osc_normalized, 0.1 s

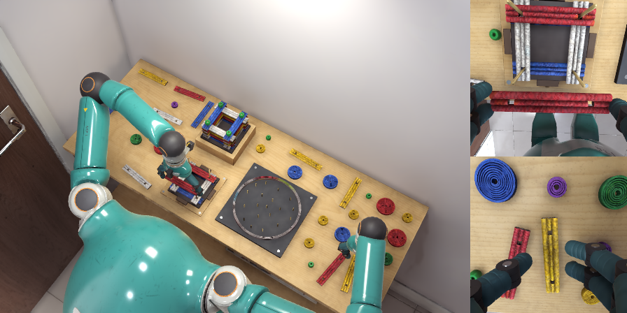R 404 -467 67, 1 0 -100, 15 -99 0, 32, tips 0 -25 146, 12 24 147, -12 24 147. L 315 93 121, 0 0 -100, 0 -100 0, 114, tips 0 69 145, 12 -63 146, -12 -63 147. Base. Camera -187 -463 1612, 39 27 -88, 54 -84 -2

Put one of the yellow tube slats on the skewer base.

[-0.025, -0.002, -0.019, 0.000, 0.000, 0.000, 0.49, 0.000, 0.000, 0.000, 0.000, 0.000, 0.000, 0.000, 0.000, 0.000, 0.025, 0.002, -0.013, 0.000, 0.000, 0.000, -0.58, 0.000, 0.000, 0.000, 0.000, 0.000, 0.000, 0.000, 0.000, 0.000, 0.000, 0.000, 0.000]
